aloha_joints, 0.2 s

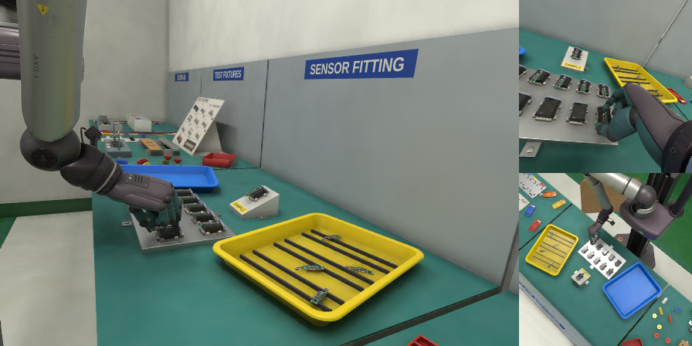R joints 76 82 0 120 -65 -60 0, 281 -172 842, 30 27 -92, 93 -28 22, 18, tips 15 24 124, 15 69 125, 6 44 75, -10 40 66, -21 39 60. Torso joints 862. Base. Camera 161 -777 1096, 46 86 -23, 89 -46 7
[1.330, 1.433, -0.001, 2.095, -1.141, -1.048, -0.007, 0.18, 0.015, 0.024, 0.124, 0.015, 0.069, 0.125, 0.006, 0.044, 0.075, -0.010, 0.040, 0.066, -0.021, 0.039, 0.060, 0.862, 0.000, 0.000, 0.000]

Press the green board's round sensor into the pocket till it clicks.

[1.320, 1.422, 0.000, 2.105, -1.119, -1.037, -0.017, 0.18, 0.015, 0.024, 0.125, 0.015, 0.069, 0.125, 0.006, 0.044, 0.074, -0.010, 0.040, 0.065, -0.021, 0.039, 0.060, 0.862, 0.000, 0.000, 0.000]
